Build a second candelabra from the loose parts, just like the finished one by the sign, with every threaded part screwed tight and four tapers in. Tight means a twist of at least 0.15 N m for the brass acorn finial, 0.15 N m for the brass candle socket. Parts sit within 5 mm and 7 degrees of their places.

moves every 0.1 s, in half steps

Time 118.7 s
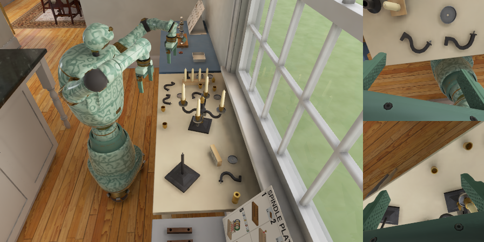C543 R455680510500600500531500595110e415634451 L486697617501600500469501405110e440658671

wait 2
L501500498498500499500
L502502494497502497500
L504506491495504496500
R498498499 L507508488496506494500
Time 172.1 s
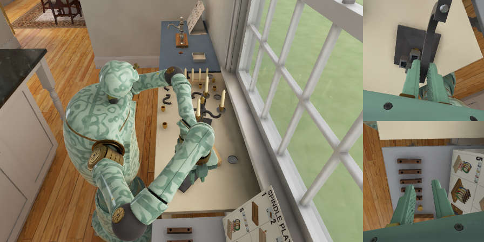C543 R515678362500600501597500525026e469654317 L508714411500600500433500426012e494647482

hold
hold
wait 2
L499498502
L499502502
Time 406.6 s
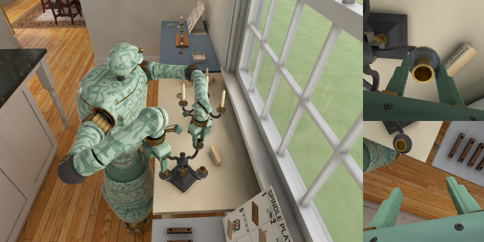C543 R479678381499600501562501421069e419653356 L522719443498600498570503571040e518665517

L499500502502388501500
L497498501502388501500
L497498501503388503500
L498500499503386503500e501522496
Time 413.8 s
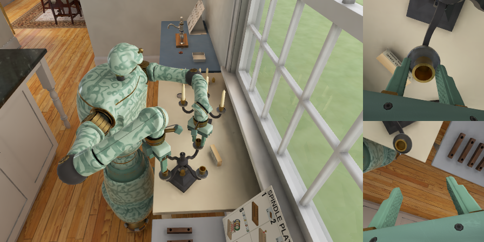C543 R479678381499600501562501421069e419653356 L522719443498600498418500557039e519671516

L498498499500496500500
L500498500500500500461
L499498502
hold
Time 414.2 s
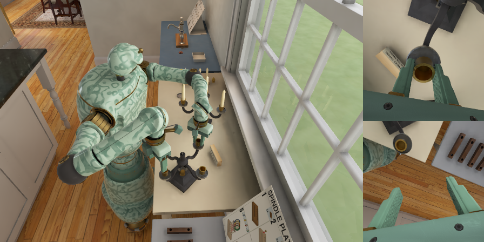C543 R479678381499600501562501421069e419653356 L522719443498600498417500555029e519671516

hold
L500500500500508500500
L500500500498544499500
L499498502499584497500
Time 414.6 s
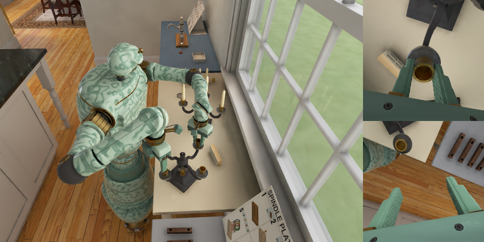C543 R479678381499600501562501421069e419653356 L522719443498600498425500566029e519670516

L497498501499606497500e499490502
L497498501499610497500
L499498502497608497500
L500498500497608497500
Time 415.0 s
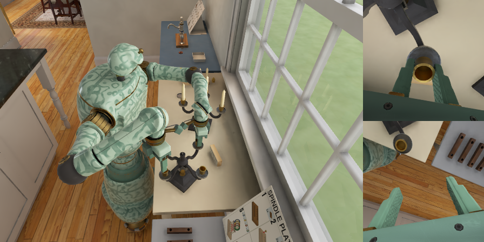C543 R479678381499600501562501421069e419653356 L522719443498600498494502600029e519668517

L500498500499608497500
L499498502499608497500
L499498502497608497500
L499498502497610497500
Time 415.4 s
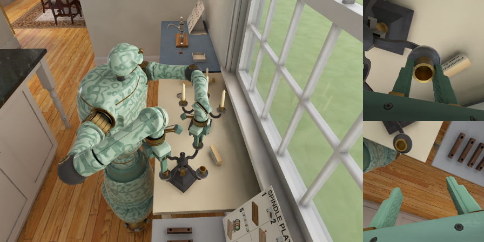C543 R479678381499600501562501421069e419653356 L522719442498600497567503574029e518664517

L499498502499610497500
L499498502499608497500
L499498502497608497500
L501496503497608497500
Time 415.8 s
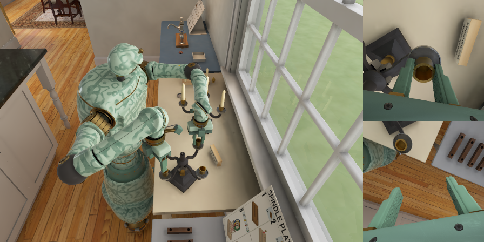C543 R479678381499600501562501421069e419653356 L522719442498600497600502502029e517662517

L501496503497608497500
L502496501498608495500
L500496500498608495500
L499498502499608497500
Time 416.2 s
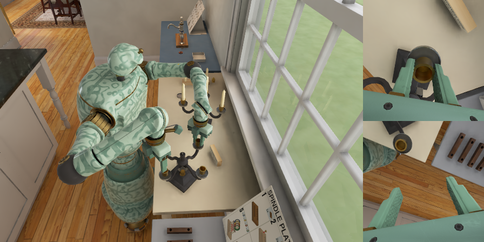C543 R479678381499600501562501421069e419653356 L522719442498600497572499430028e517659517

L499498502499610497500
L501498503497610497500
L499496502497608497500
L500496500498608495500
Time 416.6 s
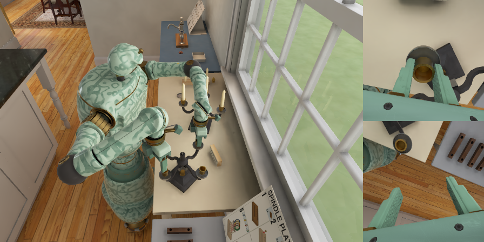C543 R479678381499600501562501421069e419653356 L522719443498600497499497400028e516658517

L500496500498608495500
L499498502499600497500
L499498502498564499500
L499496502500524500500
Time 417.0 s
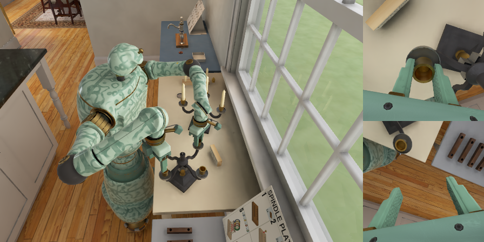C543 R479678381499600501562501421069e419653356 L522719443498600497438497422028e516656516

hold
hold
L499498502500500500511
hold
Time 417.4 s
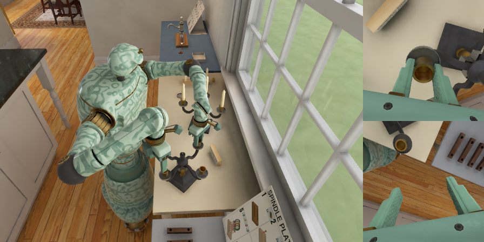C543 R479678381499600501562501421069e419653356 L522719443498600498436497423032e516656516

hold
L500498500
L500498500500492500500
L500500500500454500500e504510501
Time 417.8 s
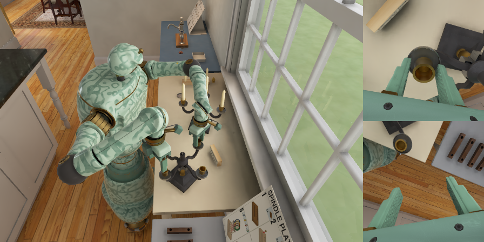C543 R479678381499600501562501421069e419653356 L522719443498600498438497422039e516656516

L497500501501412503500
L497500501501392503500
L500498500501386503500
L500498500503386503500
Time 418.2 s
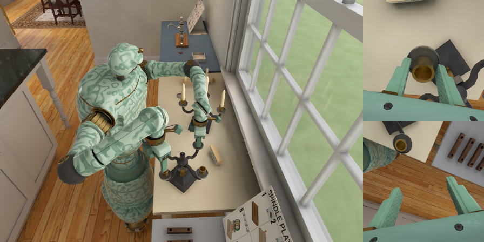C543 R479678381499600501562501421069e419653356 L522719442498600497505498400039e516658516

L499500502503386503500
L497500501501388503500
L497500501501388503500
L499498502501386503500
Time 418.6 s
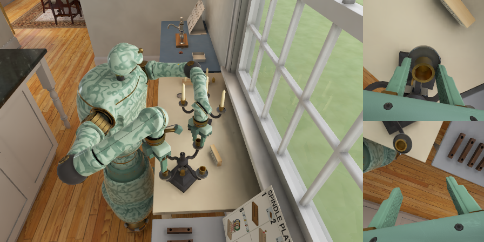C543 R479678381499600501562501421069e419653356 L522719443498600498578500437039e517659516

L500498500503386503500e504516501
L500500500503386503500
L500500500501386503500
L499498502502388501500
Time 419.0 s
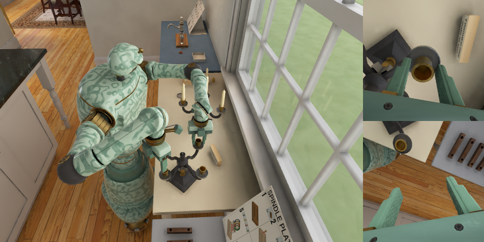C543 R479678381499600501562501421069e419653356 L522719442498600497599502516039e517662517

L497498501503388503500
L497500501503386503500
L500500500503386503500
L500500500502386501500
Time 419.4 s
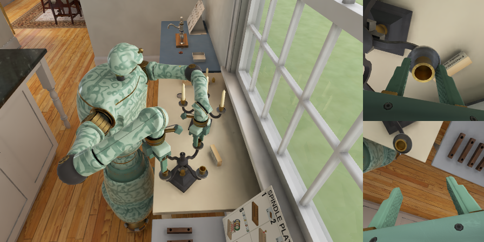C543 R479678381499600501562501421069e419653356 L522719443498600498554503584039e518664517

L497500501502388501500
L497500501503388503500
L499498502503388503500e503522499
L500498500501386503500
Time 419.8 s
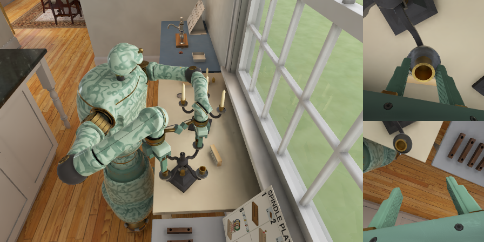C543 R479678381499600501562501421069e419653356 L522719443498600498474502597039e518668517

L500500500501386503500
L499500502503386503500
L497500501503396503500
L498500499502434501500
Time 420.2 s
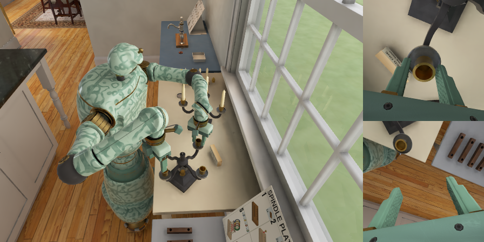C543 R479678381499600501562501421069e419653356 L522719443498600498412499547039e519672516

L498500499500476500500
L499498502500496500500
L499498502500500500461
hold
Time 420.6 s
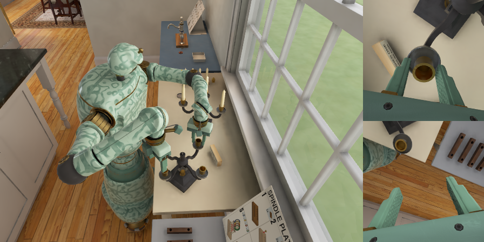C543 R479678381499600501562501421069e419653356 L522719443498600497407499537035e519672516

hold
hold
L500500500500508500500
L500500500500548500500
